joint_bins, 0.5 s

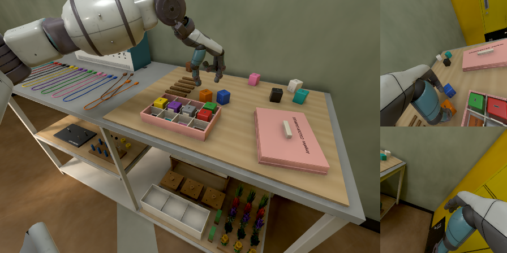R joints 43 98 18 109 93 -76 22, 635 -538 248, 0 0 -100, 100 0 0, 119, tips 21 -14 152, 30 130 154, 6 130 155. L joints 133 75 -84 107 93 -62 3, 739 385 117, 3 -2 -100, -87 49 -3, 31, tips 21 -22 153, 21 -94 155, 8 -54 93. Torso joints 268. Base. Head 40 39. Camera 247 55 378, 59 50 -63, 64 -77 0

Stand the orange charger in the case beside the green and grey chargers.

128 128 128 128 128 128 128 255 128 128 128 128 128 128 128 128 128 126 127 124 130 95 129 177 66 128 128 128 128 128 128 128 128 128 128 128 128 128 128 128
